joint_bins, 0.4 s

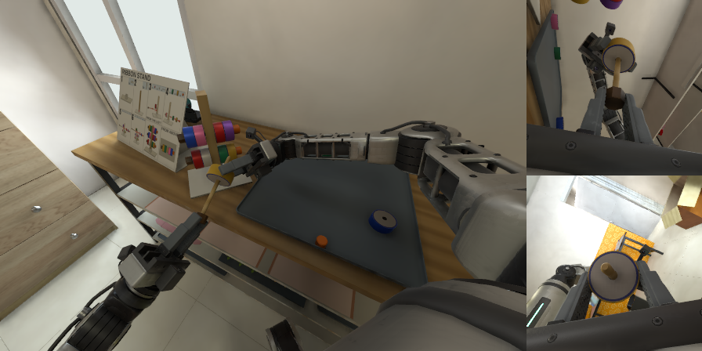R joints 74 47 -94 85 0 67 -55, 430 -64 149, -26 97 4, 56 18 -81, 56. L joints 1 39 -42 120 -6 21 -60, 352 11 110, 43 -84 33, -26 23 94, 22. Torso joints 333. Base. Head -23 42. Camera 117 -33 414, 69 -29 -67, -39 -92 0

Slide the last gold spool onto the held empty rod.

119 128 120 161 130 94 112 107 128 128 128 128 128 128 128 0 128 128 128 128 128 128
